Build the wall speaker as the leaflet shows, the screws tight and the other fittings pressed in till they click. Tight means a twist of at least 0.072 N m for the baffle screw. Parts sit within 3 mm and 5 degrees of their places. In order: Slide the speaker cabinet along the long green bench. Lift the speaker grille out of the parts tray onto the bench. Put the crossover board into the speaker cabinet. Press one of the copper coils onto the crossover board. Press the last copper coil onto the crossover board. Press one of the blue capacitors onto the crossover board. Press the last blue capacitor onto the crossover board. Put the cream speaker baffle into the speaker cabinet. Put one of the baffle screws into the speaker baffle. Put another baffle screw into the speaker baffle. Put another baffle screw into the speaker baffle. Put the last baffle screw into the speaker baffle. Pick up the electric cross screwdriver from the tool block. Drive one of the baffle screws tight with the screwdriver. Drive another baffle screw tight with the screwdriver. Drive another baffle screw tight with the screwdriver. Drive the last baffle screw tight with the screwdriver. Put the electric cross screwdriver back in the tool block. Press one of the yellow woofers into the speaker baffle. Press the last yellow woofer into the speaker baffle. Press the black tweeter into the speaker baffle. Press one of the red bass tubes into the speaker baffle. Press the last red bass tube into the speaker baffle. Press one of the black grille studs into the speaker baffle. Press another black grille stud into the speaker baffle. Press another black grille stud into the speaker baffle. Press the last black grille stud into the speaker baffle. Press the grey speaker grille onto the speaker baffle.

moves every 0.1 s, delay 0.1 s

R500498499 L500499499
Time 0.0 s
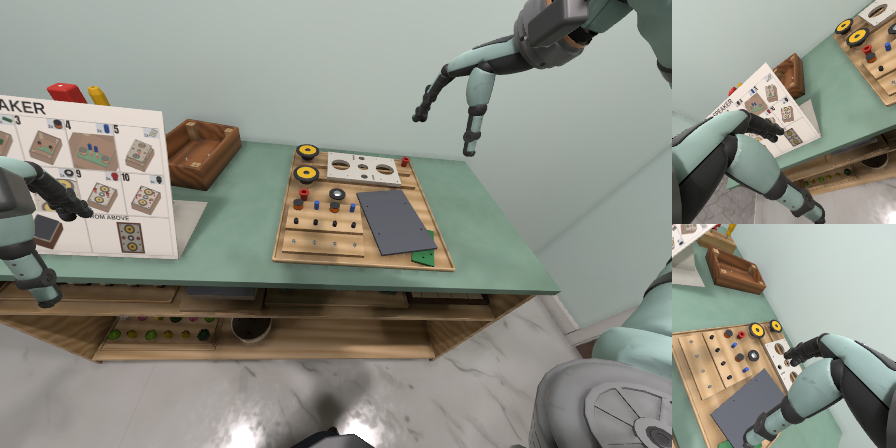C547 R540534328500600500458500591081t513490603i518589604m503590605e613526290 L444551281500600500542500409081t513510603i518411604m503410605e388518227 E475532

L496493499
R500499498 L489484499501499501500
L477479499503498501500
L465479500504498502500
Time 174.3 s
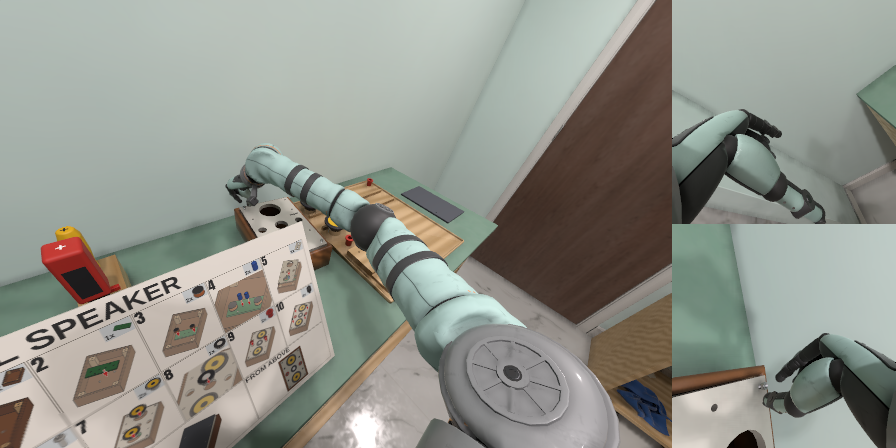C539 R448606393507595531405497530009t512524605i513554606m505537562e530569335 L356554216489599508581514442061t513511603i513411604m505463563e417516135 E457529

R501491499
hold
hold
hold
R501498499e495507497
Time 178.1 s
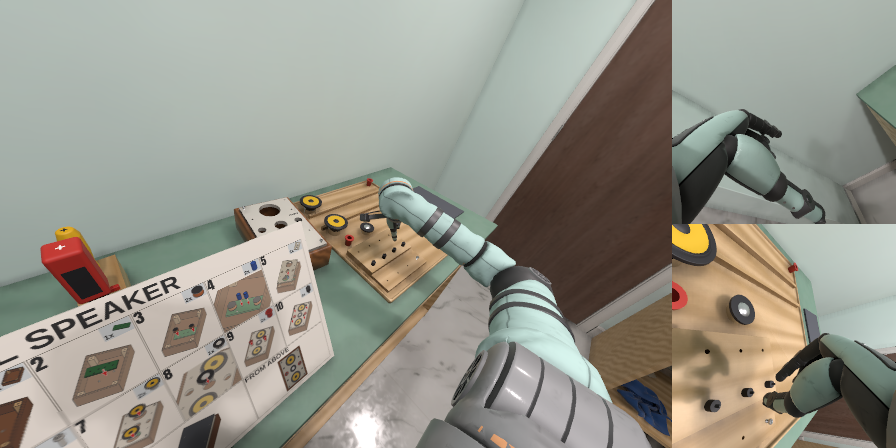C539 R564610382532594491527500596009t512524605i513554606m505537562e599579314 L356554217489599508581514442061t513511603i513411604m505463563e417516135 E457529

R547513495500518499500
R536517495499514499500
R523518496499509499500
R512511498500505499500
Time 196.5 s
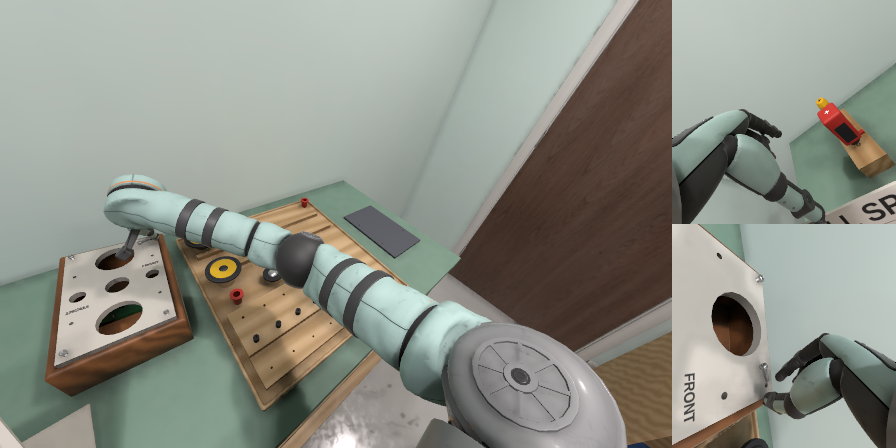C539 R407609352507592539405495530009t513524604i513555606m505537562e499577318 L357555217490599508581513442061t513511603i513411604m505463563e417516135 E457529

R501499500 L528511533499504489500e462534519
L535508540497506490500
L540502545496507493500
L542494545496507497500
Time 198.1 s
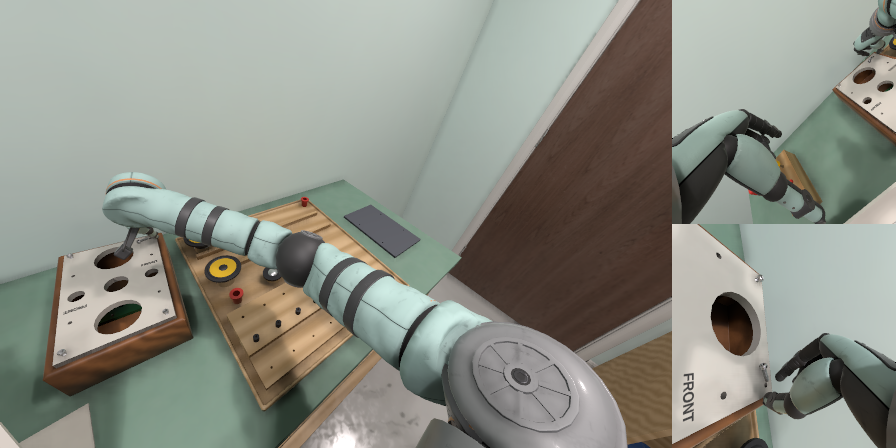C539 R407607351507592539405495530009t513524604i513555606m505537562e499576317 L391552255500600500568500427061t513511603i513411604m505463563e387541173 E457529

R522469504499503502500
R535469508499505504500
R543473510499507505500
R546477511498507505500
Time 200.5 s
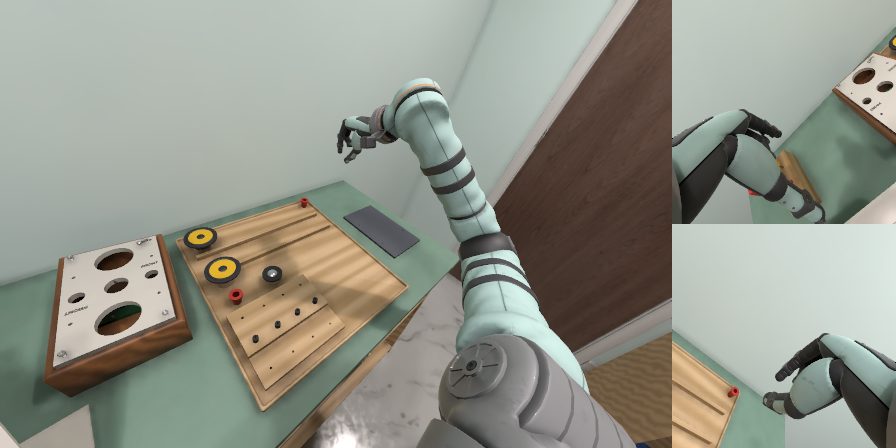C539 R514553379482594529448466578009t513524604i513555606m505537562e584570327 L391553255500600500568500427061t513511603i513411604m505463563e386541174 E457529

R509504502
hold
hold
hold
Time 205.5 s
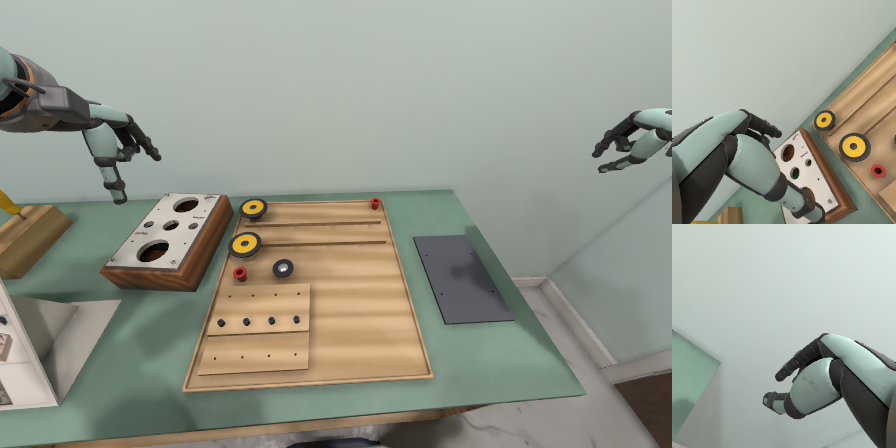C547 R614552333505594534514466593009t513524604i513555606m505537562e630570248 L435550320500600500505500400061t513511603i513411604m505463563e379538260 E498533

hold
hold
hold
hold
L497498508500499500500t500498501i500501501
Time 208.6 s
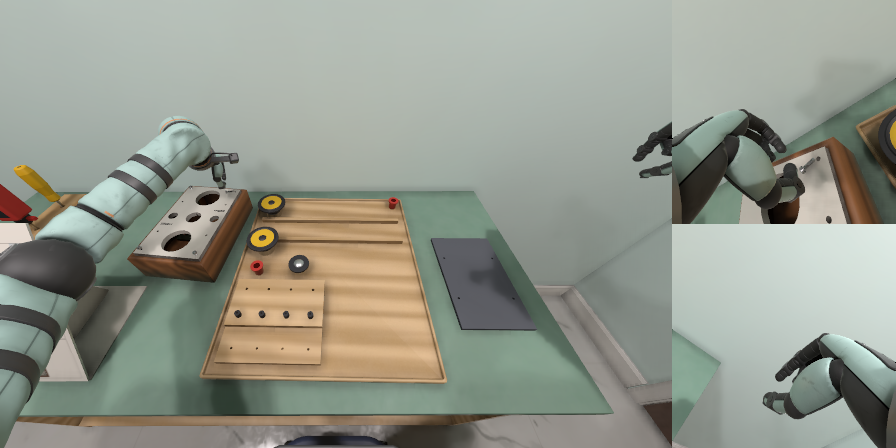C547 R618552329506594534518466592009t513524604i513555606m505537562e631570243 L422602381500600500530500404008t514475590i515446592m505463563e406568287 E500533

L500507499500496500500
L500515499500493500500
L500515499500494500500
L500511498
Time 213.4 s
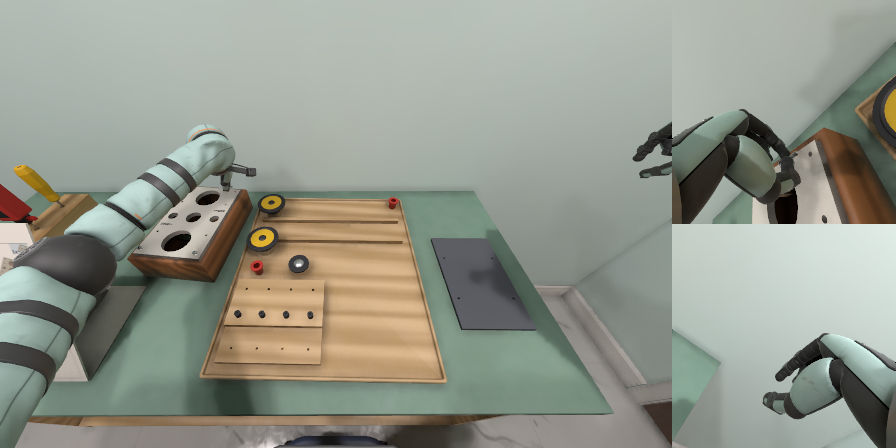C547 R618552329506594534518466592009t513524604i513555606m505537562e631570243 L422605381473596497524503403000t515467590i516456591m505463555e412568290 E500533

L503499500498508515500
L502500499498507515500
L502500499497507515500
L502500499497507515500
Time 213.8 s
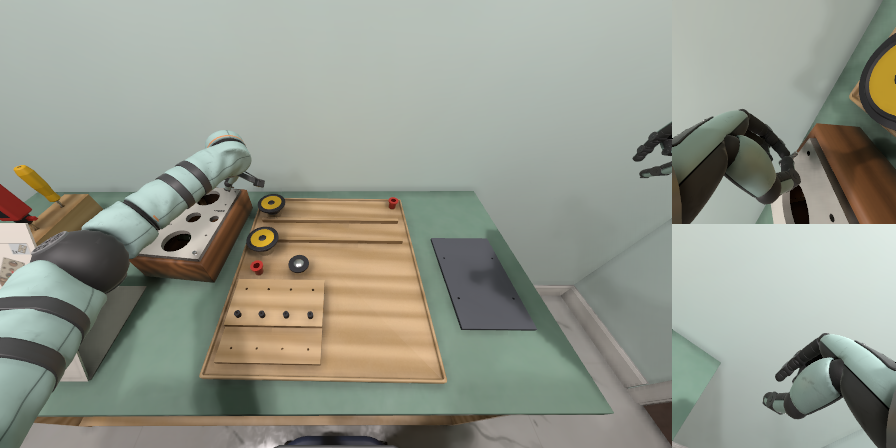C547 R618552329506594534518466592009t513524604i513555606m505537562e631570243 L423605382451587497511503401000t515467590i516456591m505463555e416568292 E500533

L502499499498507515500
L502499499498508515500e507498503
L502500499497508515500
L501501499497506514500
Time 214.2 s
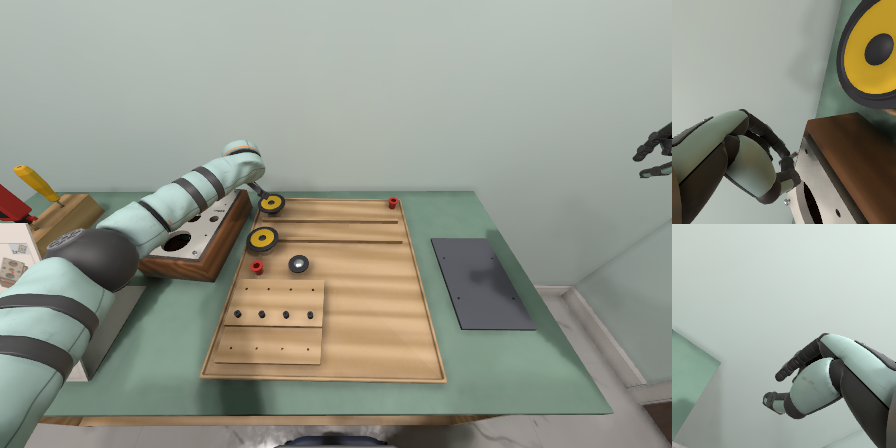C547 R618552329506594534518466592009t513524604i513555606m505537562e631570243 L424605382431573501499500400000t515467590i516456591m505463555e418568293 E500533

L501501499498505511500
L501500499499504508500
L500500498499502504500
L499499498500501501500
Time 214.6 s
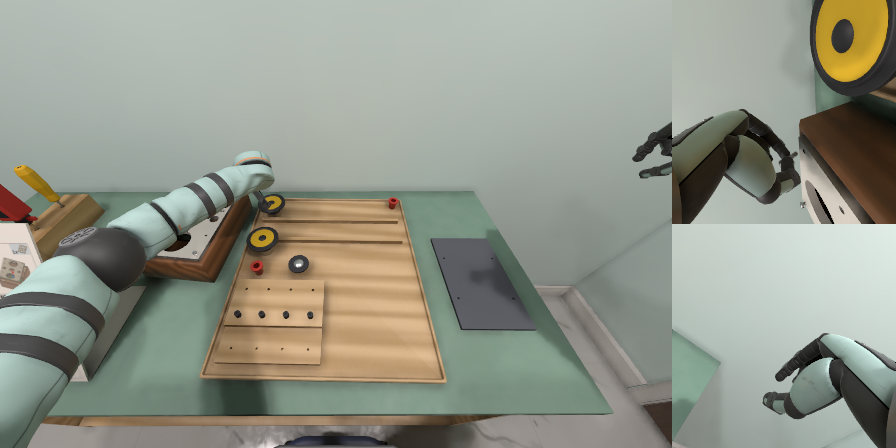C547 R618552329506594534518466592009t513524604i513555606m505537562e631570243 L424606383420560505491496400000t515467590i516456591m505463555e421568293 E500533

hold
hold
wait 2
L498499498
hold
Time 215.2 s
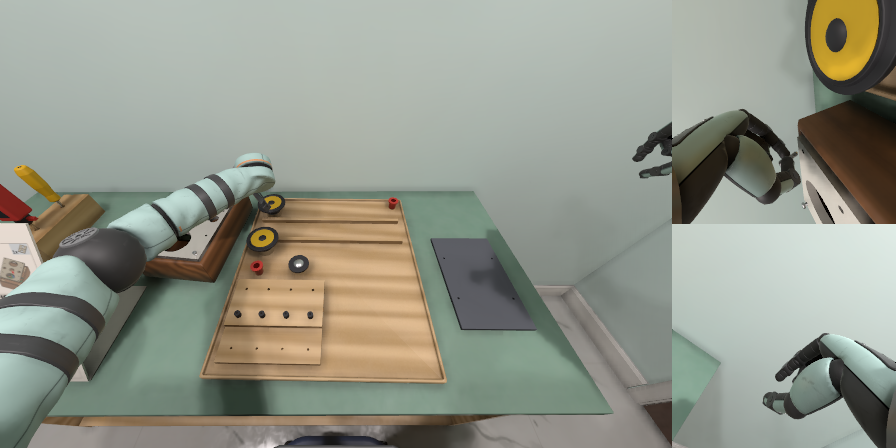C547 R618552329506594534518466592009t513524604i513555606m505537562e631570243 L424606382419559505490496401000t515467590i516456591m505463555e420569293 E500533

hold
hold
L497499498
L496499499
L497498499
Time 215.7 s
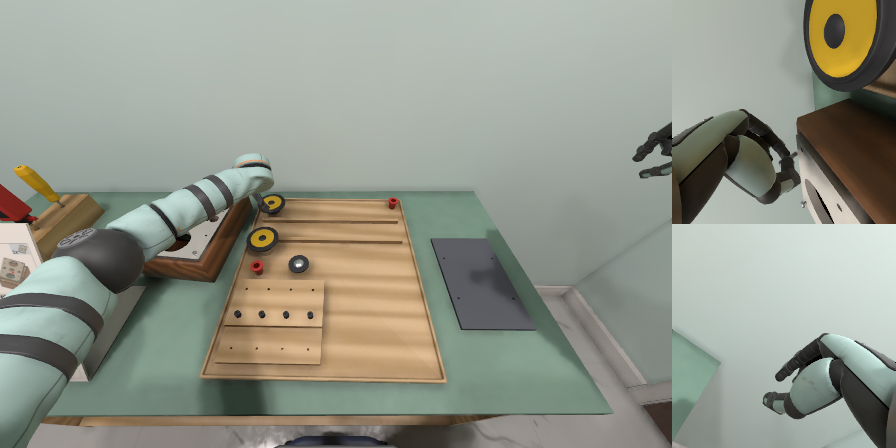C547 R618552329506594534518466592009t513524604i513555606m505537562e631570243 L423606382419559505490496401000t515467590i516456591m505463555e420569293 E500533

hold
hold
hold
L499500498
L500501498
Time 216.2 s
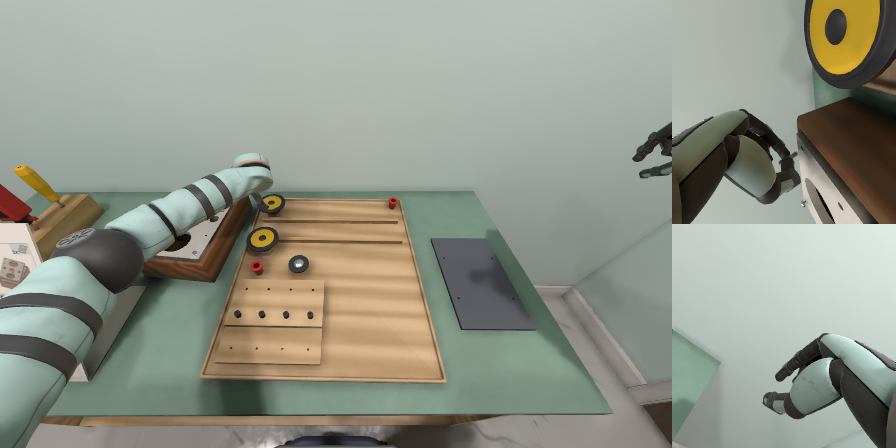C547 R618552329506594534518466592009t513524604i513555606m505537562e631570243 L423606382419559505490496401000t515467590i516456591m505463555e420569293 E500533

hold
L500500498
hold
hold
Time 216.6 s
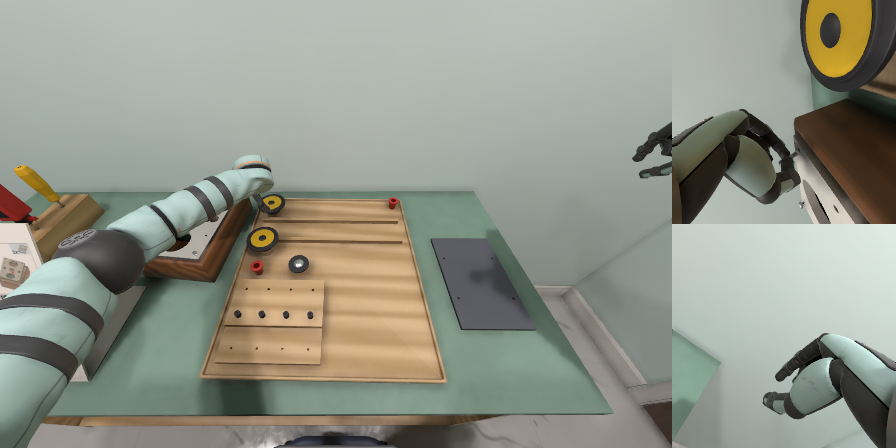C547 R618552329506594534518466592009t513524604i513555606m505537562e631570243 L423607382419559505490496401000t515467590i516456591m505463555e420569293 E500533

L499499499
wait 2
L500499498499500499500
hold
L500500499
L500500499
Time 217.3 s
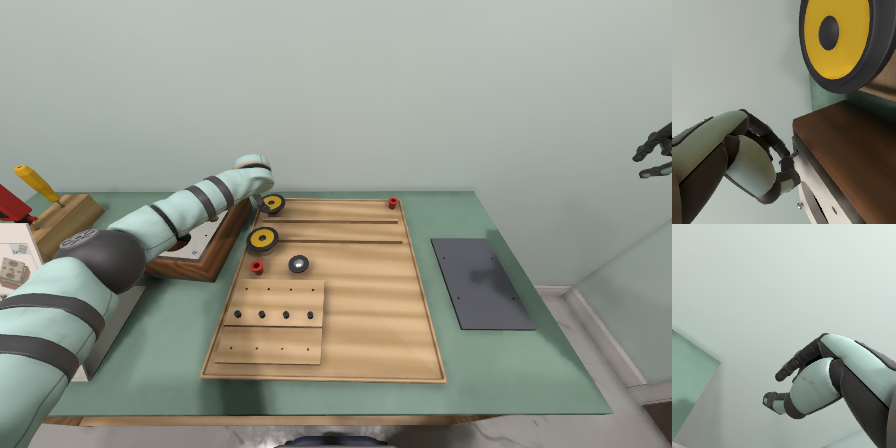C547 R618552329506594534518466592009t513524604i513555606m505537562e631570243 L423608382420559505490495401000t515467590i516456591m505463555e420569293 E500533

hold
hold
L500500498501500500500
L501501498
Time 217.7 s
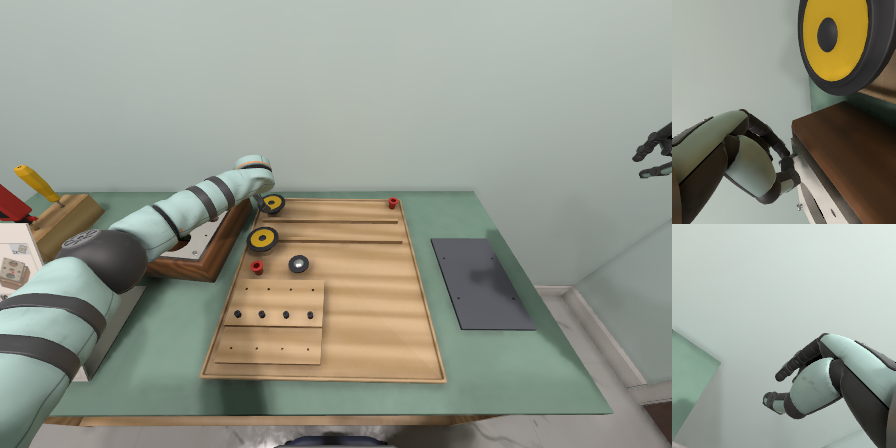C547 R618552329506594534518466592009t513524604i513555606m505537562e631570243 L424608382420559505490495401000t515467590i516456591m505463555e421569293 E500533

L500500498501501500500
hold
L499499499500500500500
hold
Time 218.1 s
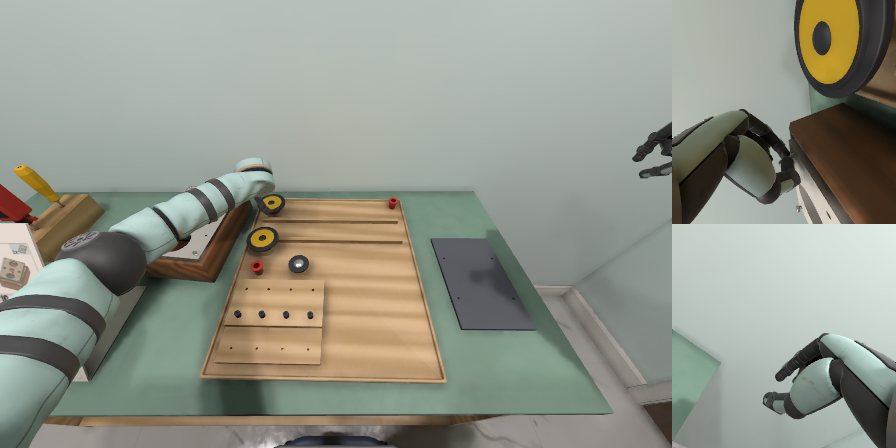C547 R618552329506594534518466592009t513524604i513555606m505537562e631570243 L424609382420559506490496401000t515467590i516456591m505463555e420570293 E500533

hold
hold
L499498498t500499500i500501500
Lt500501500i500499500
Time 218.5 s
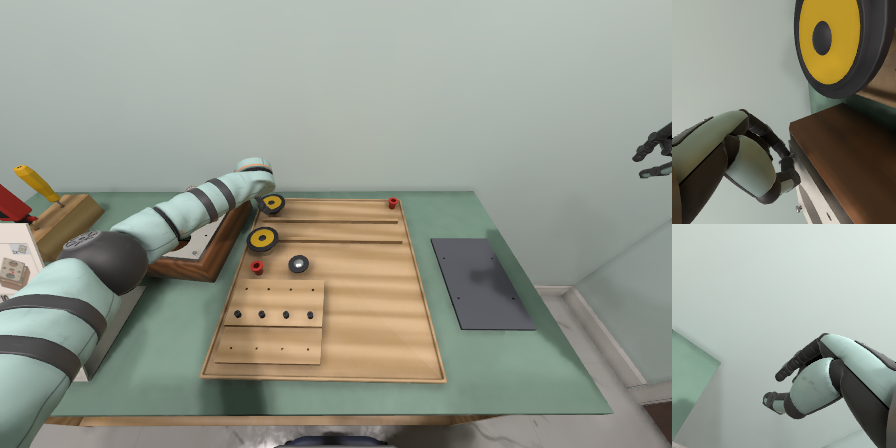C547 R618552329506594534518466592009t513524604i513555606m505537562e631570243 L424609382419559506490496401000t515467590i516456591m505463555e420570293 E500533

Lt500502500i500498500
Lt500503500i500498500
Lt500504500i499495500m500500501
Lt500506500i499492500m500500504
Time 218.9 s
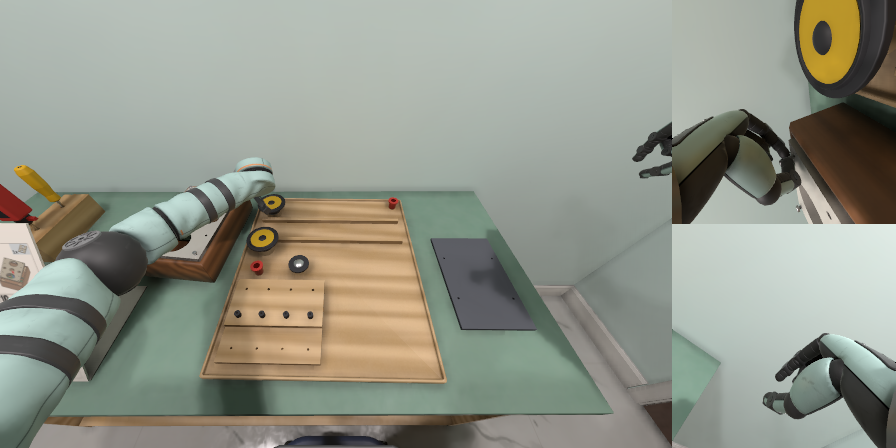C547 R618552329506594534518466592009t513524604i513555606m505537562e631570243 L424609382419559506490496401000t515469590i516454591m505463555e420570293 E500533

Lt500504500m500500505
Lm500500502
Lm500500504
hold
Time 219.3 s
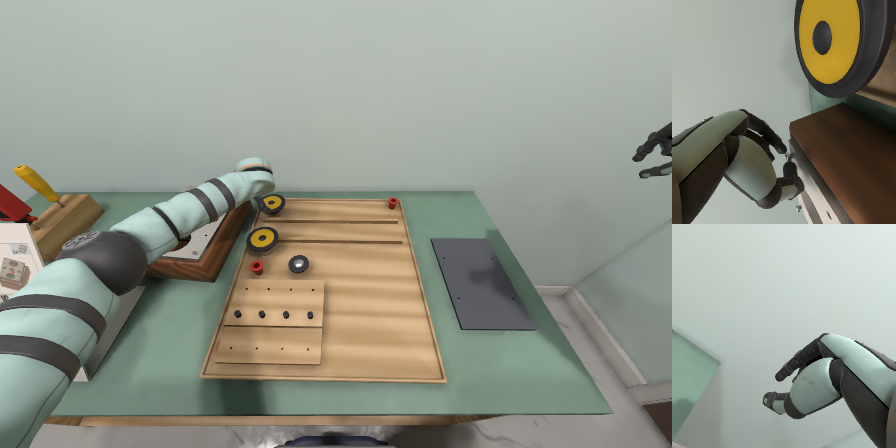C547 R618552329506594534518466592009t513524604i513555606m505537562e631570243 L424609382419559506490496401007t515474590i515447591m505463559e420570293 E500533

hold
hold
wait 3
L503494498
L507489498
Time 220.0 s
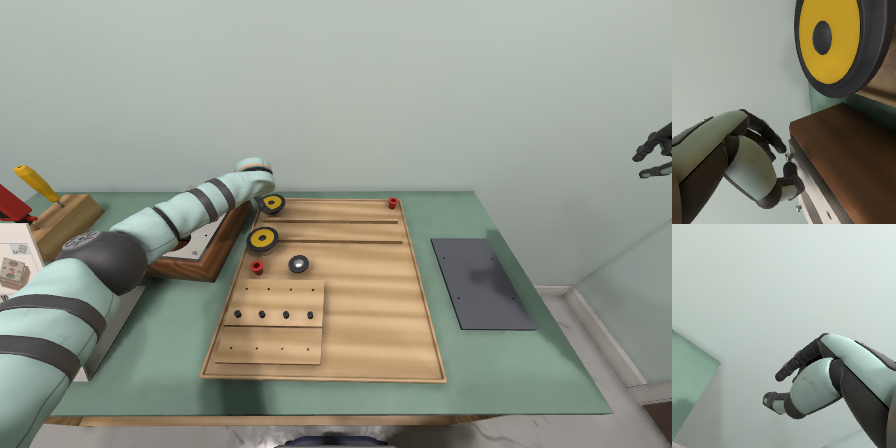C547 R618552329506594534518466592009t513524604i513555606m505537562e631570243 L424608382419559506490496401007t515474590i515446591m505464562e420570293 E500533

L506487498
L505487498
L504486498
L503487498
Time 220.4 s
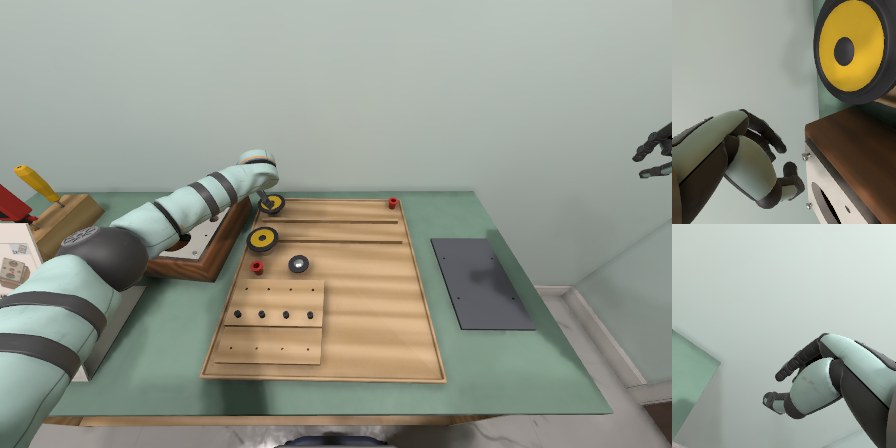C547 R618552329506594534518466592009t513524604i513555606m505537562e631570243 L427603382419559506490496401007t515474590i515446591m505464562e421568293 E500533

L501491498
hold
hold
hold
Le502493503
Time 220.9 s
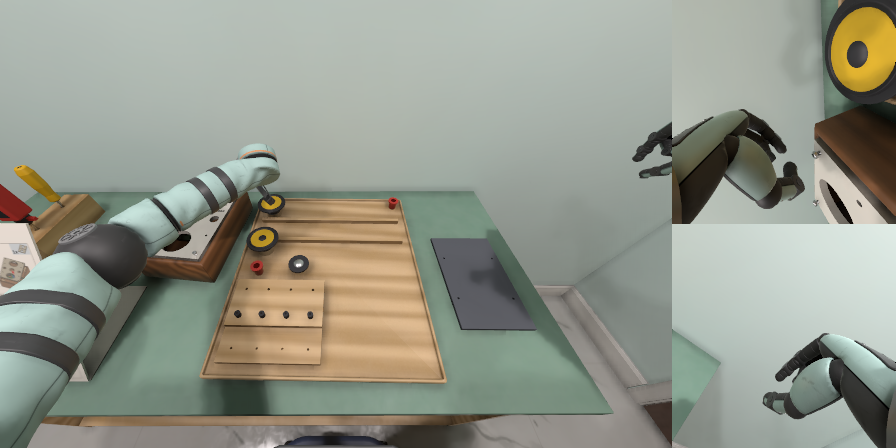C547 R618552329506594534518466592009t513524604i513555606m505537562e631570243 L428601382419559506490496401007t515474590i515446591m505464562e421567294 E500533

Le501485504
L499498499e502482504
Le503482504
Le504483503
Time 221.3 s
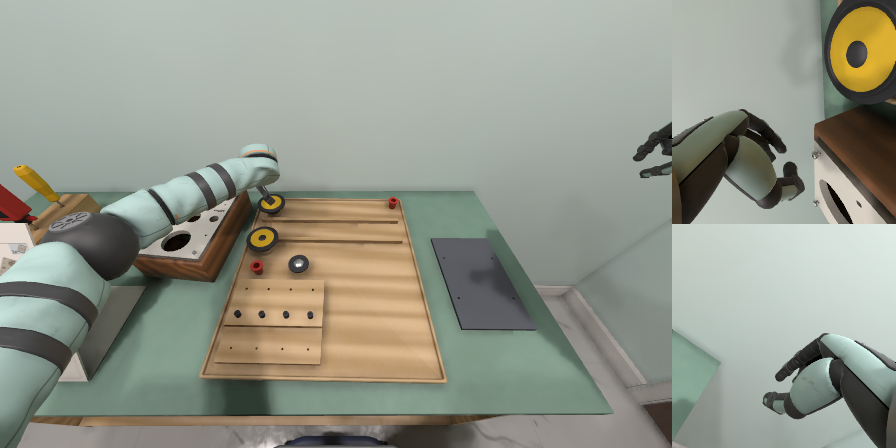C547 R618552328506594534518466592009t513524604i513555606m505537562e631570243 L428601382419559506490496401007t515474590i515446591m505464562e421562294 E500533

hold
hold
hold
hold
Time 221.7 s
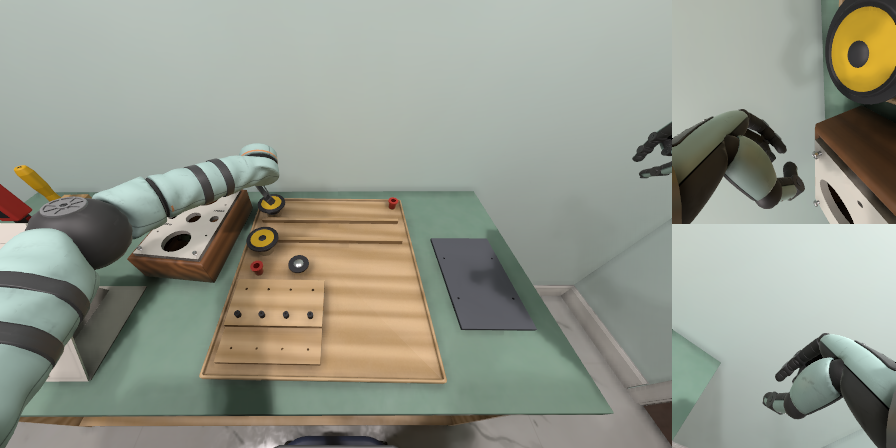C547 R618552329506594534518466592009t513524604i513555606m505537562e631570243 L428601382419559506490496401007t515474590i515446591m505464562e421557295 E500533

Lt500501502i500499502m500500501
Lt500507508i499492509m499499510
Lt500519514i500479514m499489529
Lt499528512i502471510m498463539
Lt499528505i502478503m499452530
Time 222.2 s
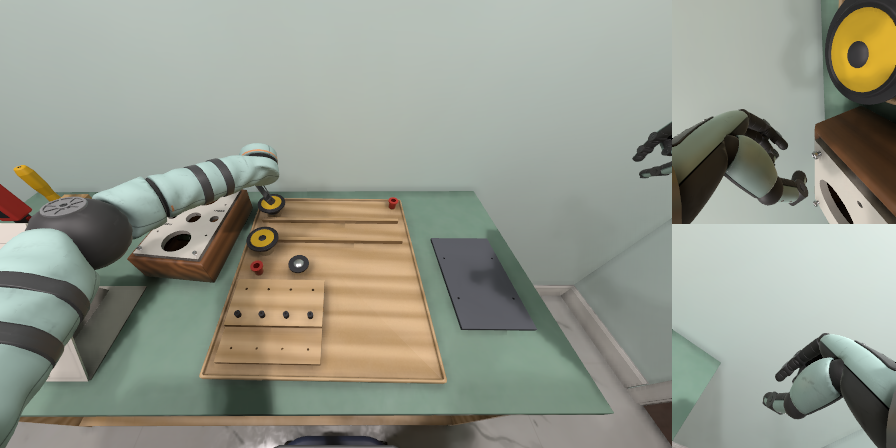C547 R618552329506594534518466592009t513524604i513555606m505537562e631570243 L428601382419559506490496401030t515487602i514430604m504459584e421557295 E500533

Lt498517499i502488499m499464513
Lt499509498i502494499m500479502
Lt499503499m500490500
hold
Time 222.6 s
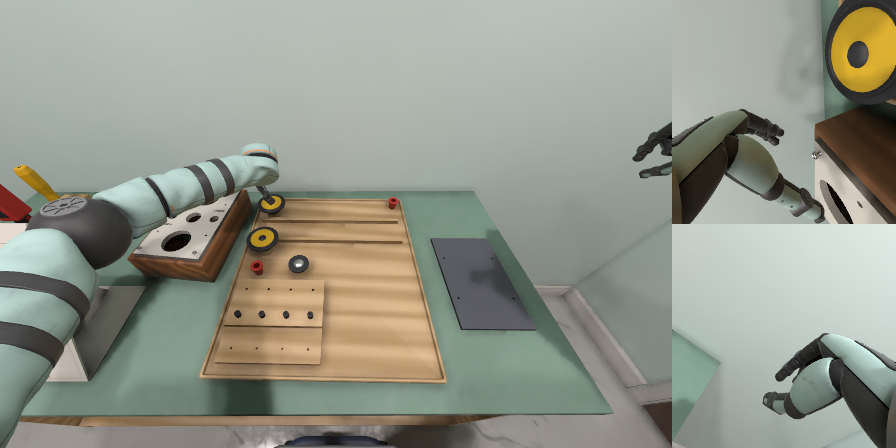C547 R618552329506594534518466592009t513524604i513555606m505537562e631570243 L428601382419559506490496401081t513510603i517411604m503414606e421557295 E500533

L499498498t500498501i500502501m500501500
L495490496500500498500t500492501i500505501m500508500
L488481493500499496500t500492501m500510500
L476475489500499492500t500496501i500505500m500504500e472483491
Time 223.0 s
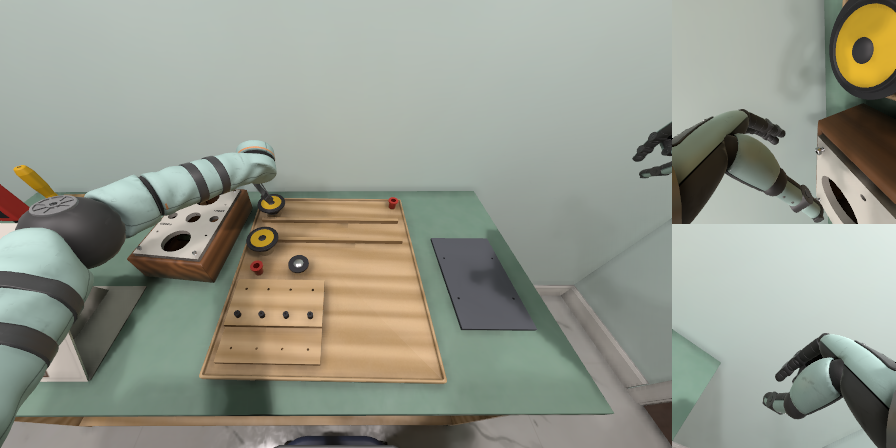C547 R618552329506594534518466592009t513524604i513555606m505537562e631570243 L426597381421561505490496401075t513505604i517416606m503418606e417555294 E500533

L465473484500498488500t500498501i500504500m500503500
L457474480500498486500t500499500i500504500
L454476479500498484500
L453477479499497484500t500499499
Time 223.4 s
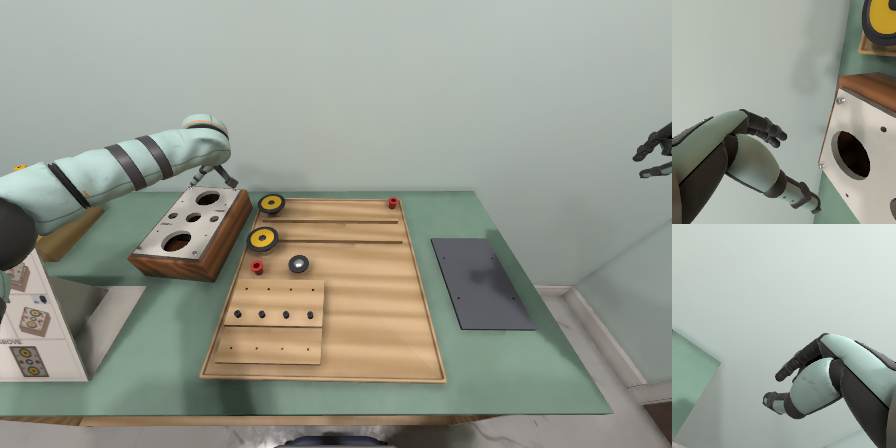C547 R618552329506594534518466592009t513524604i513555606m505537562e631570243 L412588374433574504492498400069t513502605i517421606m503421606e403549287 E500533

L454477480499497484500t500498500
L454478479500498484500i500502500m500502499
L454478479500498484500t499500500i501500500m500501500
L454478479500497484500t500498500i500501500
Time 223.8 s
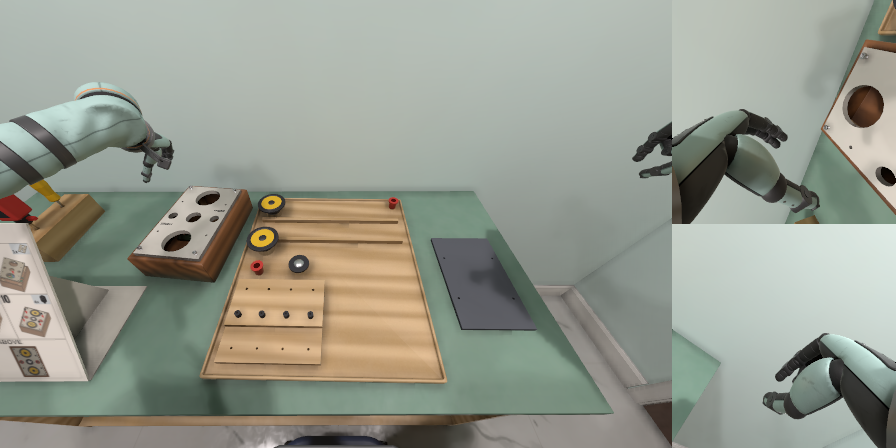C547 R618552329506594534518466592009t513524604i513555606m505537562e631570243 L392579365453588502495499400066t513500605i517422606m503422605e386543273 E500533

L454478479500497484500t500501500i500499500m500499500
L453479479499498484500t500499500i500501500m500501500
L454479480499498484500t500500499i500499500m500499500
L455481479500497484500
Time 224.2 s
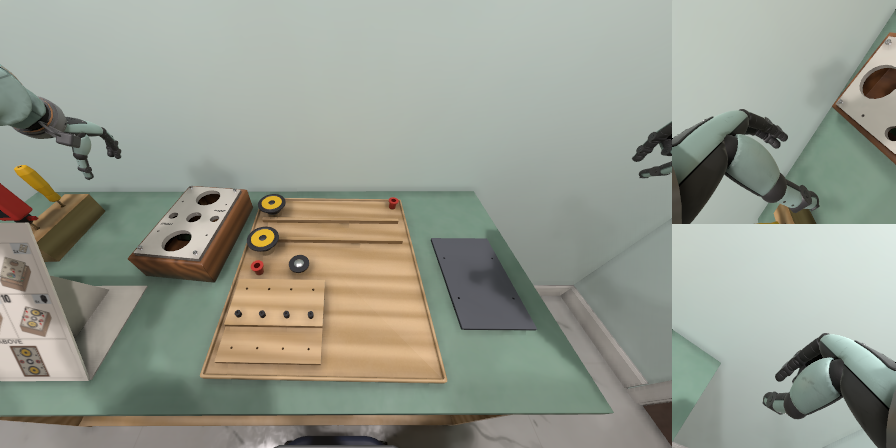C547 R618552329506594534518466592009t513524604i513555606m505537562e631570243 L373570356476597500498500400065t513500605i518422606m503422605e378539261 E500533

L456483479500497485500m500499500
L464493483500498488500e498498498
L475503488500499491500
L487504493500499495500
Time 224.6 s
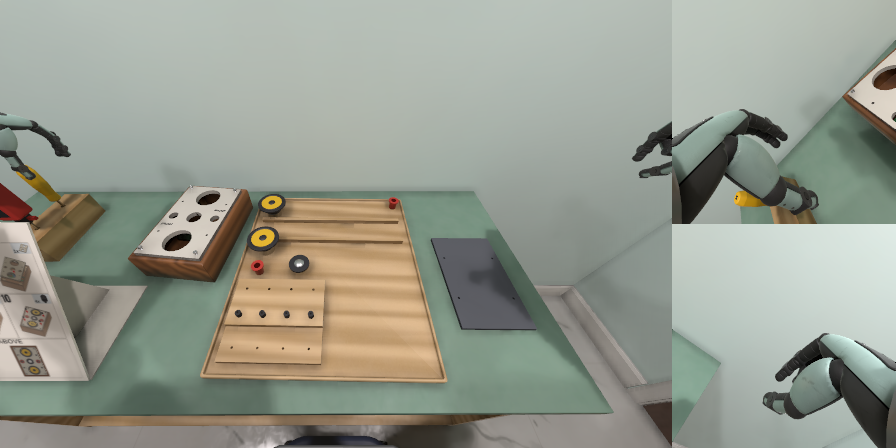C547 R618552329506594534518466592009t513524604i513555606m505537562e631570243 L356566348497600500501500400066t513500604i518422606m503421605e376537257 E500533

L496502497
L500499499
hold
hold
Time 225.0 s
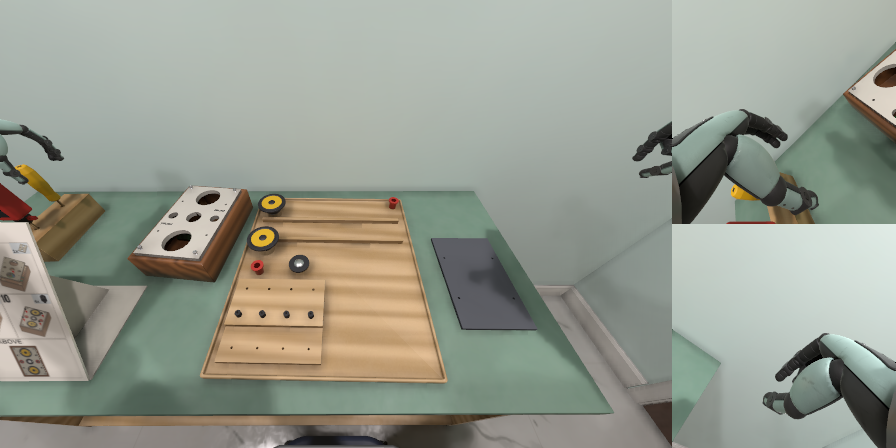C547 R618552329506594534518466592009t513524604i513555606m505537562e631570243 L354567347500600500502500400066t513500604i518422606m503421605e375538256 E500533

B500506500
B500519500
B500533500
B499545500
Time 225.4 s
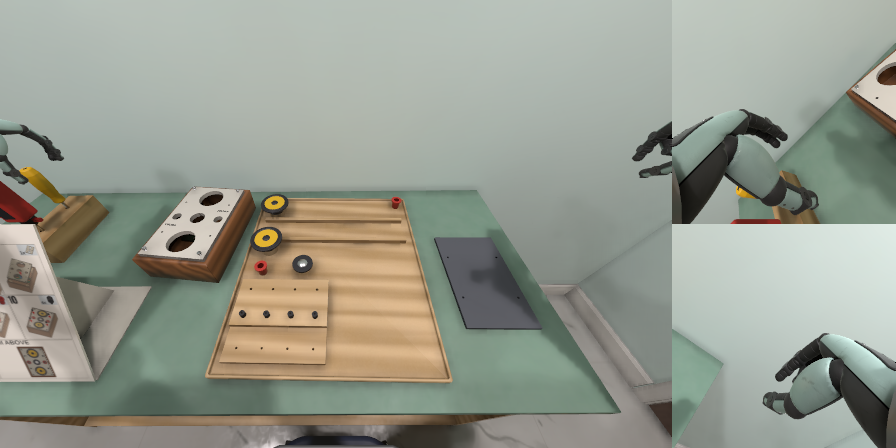C547 R617553329505594534518466592009t513524604i513555606m505537562e630570243 L353566347499600500502500400066t513500604i518422606m503421605e374538256 E500533

B499553500
B500556500
B500554500
B499548499
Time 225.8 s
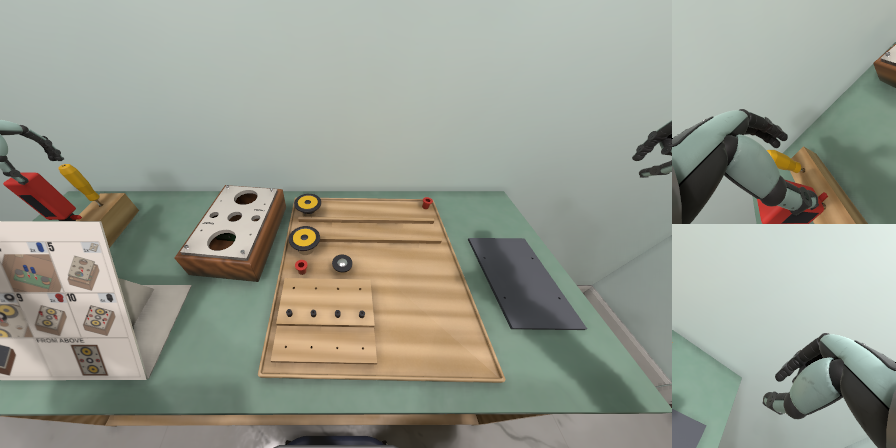C547 R618551329506594534517466592009t513524604i513555606m505537562e635570243 L354567348500600500502500400066t513500604i518422606m503421605e379538257 E500533

B499538500
B500524500
B500510500
hold
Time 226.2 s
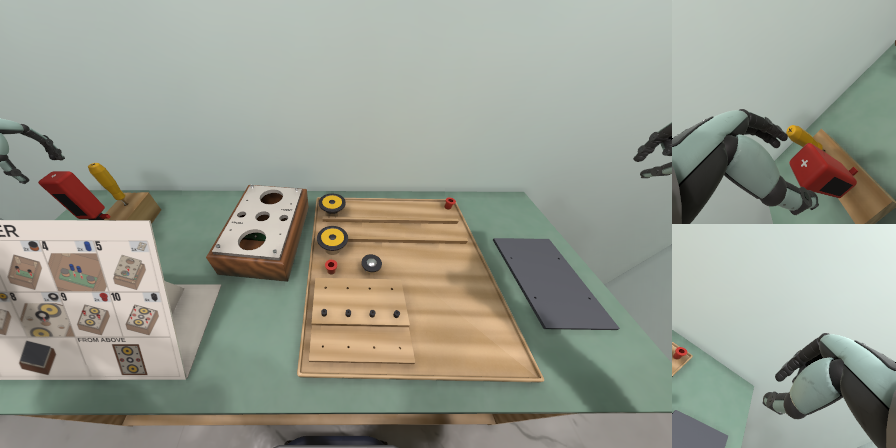C547 R619551329507594534517466592009t513524604i513555606m505537562e634570243 L355568348501600500502500400066t513500604i518422606m503421605e378538256 E500533

hold
hold
hold
hold
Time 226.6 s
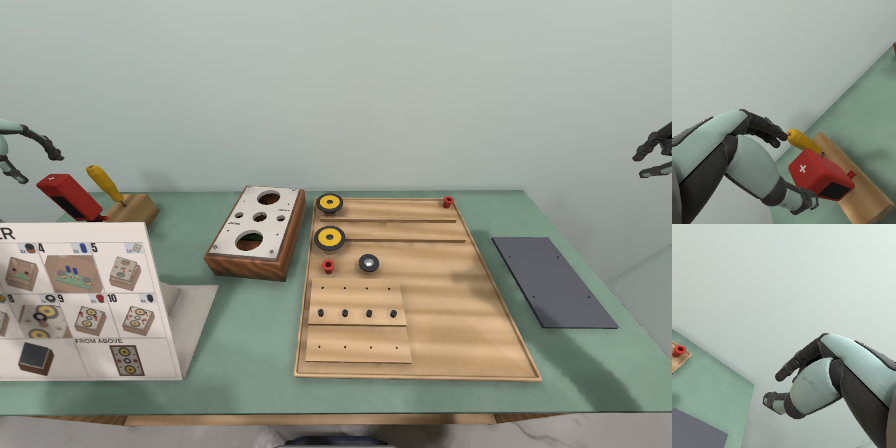C547 R618552329506594534518466592009t513524604i513555606m505537562e630570243 L354566347500600500502500400066t513500604i518422606m503421605e374538256 E500533

hold
hold
hold
E506496
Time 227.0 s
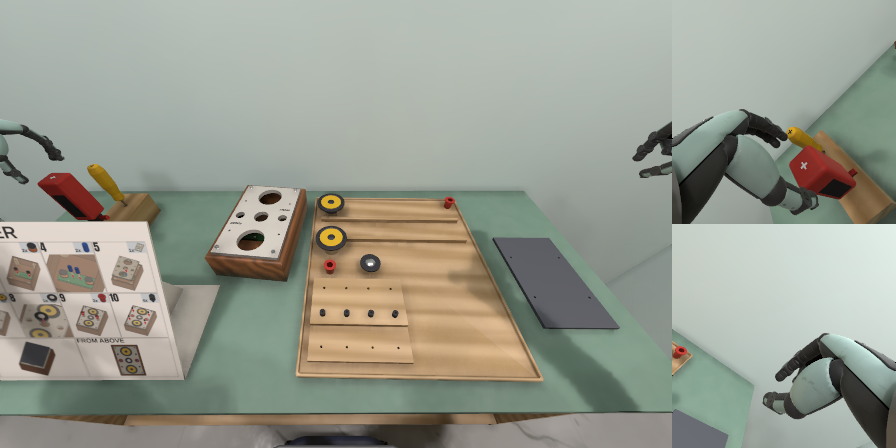C547 R618552329506594534518466592009t513524604i513555606m505537562e631570243 L354567348500600500502500400066t513500604i518422606m503421605e375538256 E500533

E521488
E535481
E535482
hold
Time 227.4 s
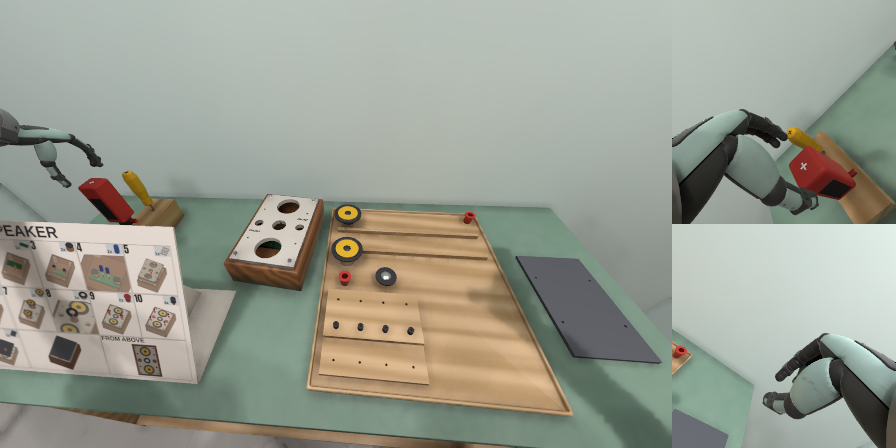C544 R627553317509594533526466590009t513524604i513555606m505537562e632571230 L366568360500600500493500400066t513500604i518422606m503421605e379539267 E505530

hold
hold
hold
hold
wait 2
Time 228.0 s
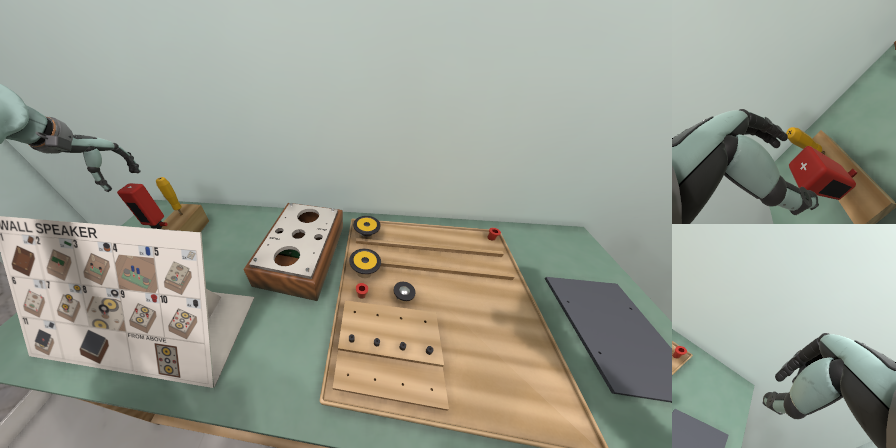C543 R632553310511594532531466589009t513524604i513555606m505537562e632572223 L373569367500600500488500401066t513500604i518422606m503421605e381540274 E509529

L501507499
L502515499500499500500
L502516499
L501514499
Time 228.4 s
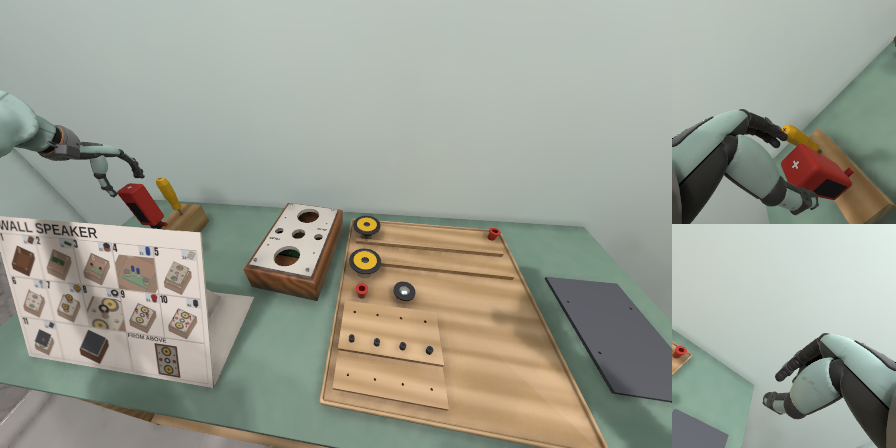C543 R632553310511594532531466589009t513524604i513555606m505537562e632572223 L374573367500600500488500401066t513500604i518422606m503421605e380541273 E509529

L500513499
L500513498
L500513499
L500513499
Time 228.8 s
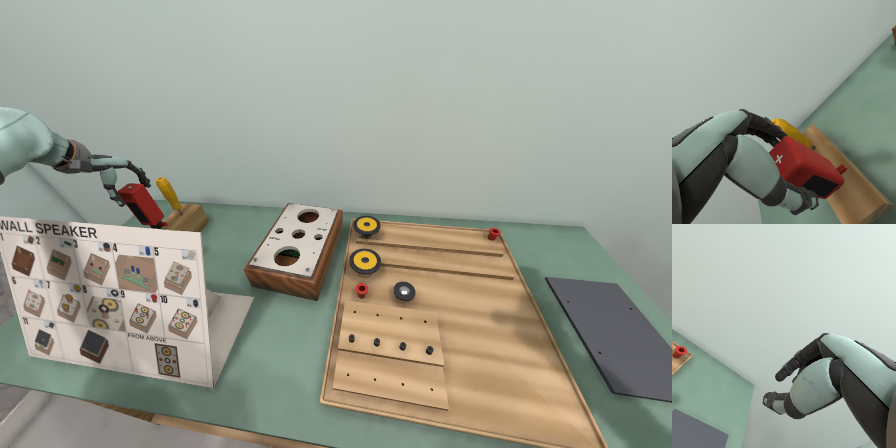C543 R632553310511594532531466589009t513524604i513555606m505537562e632572223 L374580367500600500488500401066t513500604i518422606m503421605e379543272 E509529

L500512499
L500513499
L501513498
L501512498
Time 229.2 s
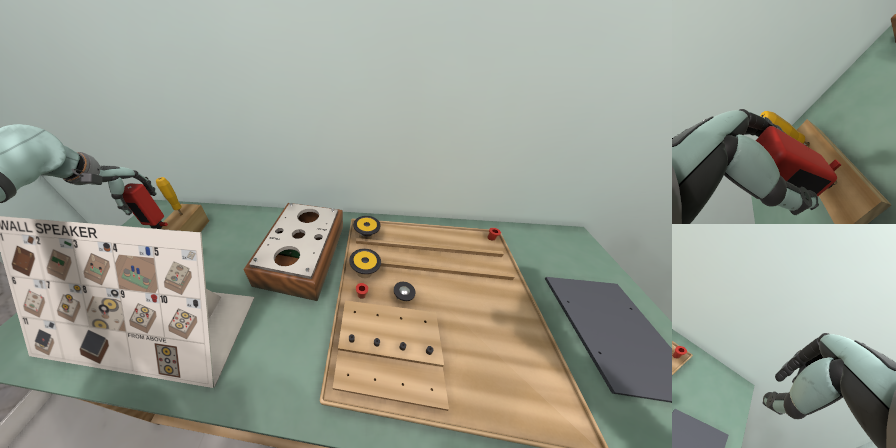C543 R632553310511594532531466589009t513524604i513555606m505537562e632572223 L374587367500600500488500401066t513500604i518422606m503421605e379545272 E509529

L500506499
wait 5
L501498499
hold
hold
